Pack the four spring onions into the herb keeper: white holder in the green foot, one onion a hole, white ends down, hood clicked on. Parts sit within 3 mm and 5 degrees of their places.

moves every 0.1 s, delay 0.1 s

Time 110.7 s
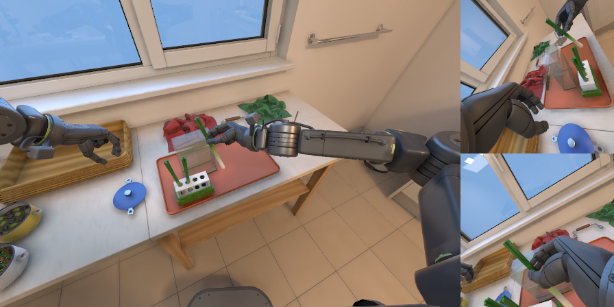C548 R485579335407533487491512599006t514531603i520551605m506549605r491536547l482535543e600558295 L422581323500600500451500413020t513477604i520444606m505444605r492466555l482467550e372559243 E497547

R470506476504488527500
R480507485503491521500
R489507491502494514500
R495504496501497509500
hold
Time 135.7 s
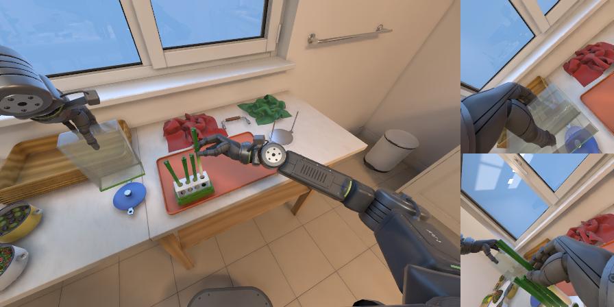C548 R480584330409502459459501591006t513529605i521547606m506548605r491536547l482535542e592593287 L417569329500600500547500412052t513498605i518434605m504433605r490434602l477434591e378524249 E497547

R501527498e494517490
R501529499e492519488
R501529499e491520488
R501528499e490520487
R501525499e491518488
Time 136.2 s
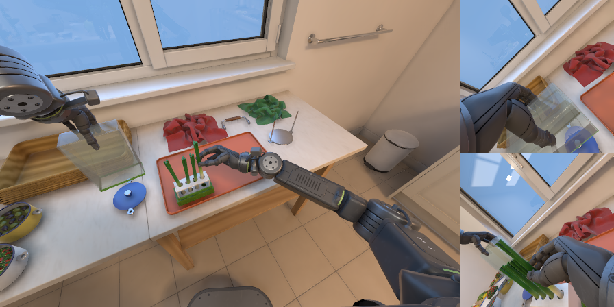C548 R480596330409503459459501591006t513529605i521547606m506548605r491536547l482535542e589600283 L417569329500600500547500412052t513498605i518434605m504433605r490434602l477434591e378524249 E497547

R500520499e491514490 Lt500488500l499501500
R501515500
R501510499
R501506499
hold
